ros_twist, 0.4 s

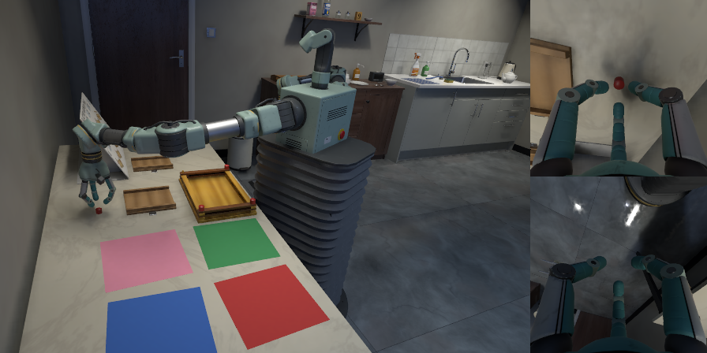R 382 -300 121, 0 0 -100, 50 86 0, 42, tips 0 -29 147, 25 15 146, -25 14 147. L 429 681 51, 0 0 -100, -26 97 0, 34, tips 0 25 147, 21 -13 146, -22 -12 146. Base. Camera -637 1190 693, 53 -73 -43, -78 -62 9

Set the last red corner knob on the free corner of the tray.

right_twist: {linear: {x: 0.000, y: 0.000, z: 0.000}, angular: {x: 0.00, y: 0.00, z: 0.00}}
right_gripper: {position: 0.042}
right_thumb: {thumb_x: 0.000, thumb_y: 0.000, thumb_z: 0.000}
right_index: {index_x: 0.000, index_y: 0.000, index_z: 0.000}
right_middle: {middle_x: 0.000, middle_y: 0.000, middle_z: 0.000}
left_twist: {linear: {x: 0.001, y: -0.002, z: -0.065}, angular: {x: 0.00, y: 0.00, z: 0.00}}
left_gripper: {position: 0.032}
left_thumb: {thumb_x: 0.000, thumb_y: -0.003, thumb_z: -0.001}
left_index: {index_x: 0.000, index_y: 0.000, index_z: 0.000}
left_middle: {middle_x: 0.004, middle_y: 0.003, middle_z: 0.000}
cmd_vel: {linear: {x: 0.000, y: 0.000}, angular: {z: 0.000}}
